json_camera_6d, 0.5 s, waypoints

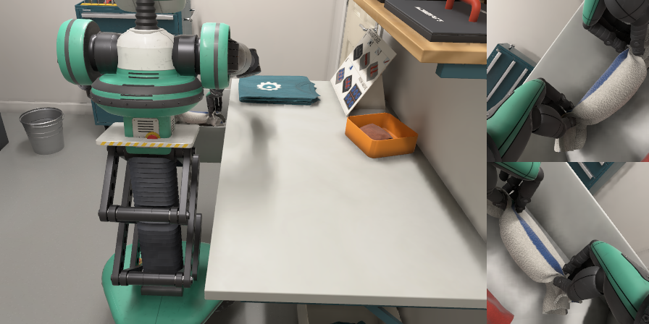R -151 -234 2045, 2 88 48, -28 -46 84, 1, tips 26 35 124, 21 56 127, 3 47 126, -13 47 121, -27 49 110. L -313 -246 2049, -7 69 72, -34 66 -67, 3, tips 13 -37 124, 23 -56 127, 1 -54 127, -13 -48 122, -27 -49 110. Base. Camera 1520, 2 -86 -51
{"right": {"position": [-0.151, -0.234, 2.045], "rotation": [-0.959, 0.154, -0.238, -0.283, -0.456, 0.844], "gripper": 0.001, "thumb": [0.026, 0.035, 0.124], "index": [0.021, 0.056, 0.127], "middle": [0.003, 0.047, 0.126], "ring": [-0.013, 0.047, 0.121], "little": [-0.027, 0.049, 0.110]}, "left": {"position": [-0.313, -0.246, 2.049], "rotation": [0.937, 0.293, -0.190, -0.341, 0.658, -0.672], "gripper": 0.003, "thumb": [0.013, -0.037, 0.124], "index": [0.023, -0.056, 0.127], "middle": [0.001, -0.054, 0.127], "ring": [-0.013, -0.048, 0.122], "little": [-0.027, -0.049, 0.110]}, "base": [0.000, 0.000, 0.000]}

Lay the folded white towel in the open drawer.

{"right": {"position": [-0.152, -0.177, 2.021], "rotation": [-0.958, 0.124, -0.258, -0.286, -0.359, 0.888], "gripper": 0.000, "thumb": [0.022, 0.077, 0.100], "index": [0.018, 0.023, 0.111], "middle": [0.006, 0.034, 0.118], "ring": [-0.012, 0.047, 0.122], "little": [-0.027, 0.049, 0.110]}, "left": {"position": [-0.316, -0.187, 2.028], "rotation": [0.939, 0.265, -0.218, -0.335, 0.577, -0.745], "gripper": 0.000, "thumb": [0.021, -0.081, 0.099], "index": [0.018, -0.024, 0.111], "middle": [0.005, -0.039, 0.119], "ring": [-0.012, -0.042, 0.119], "little": [-0.027, -0.049, 0.110]}, "base": [0.000, 0.000, 0.000]}
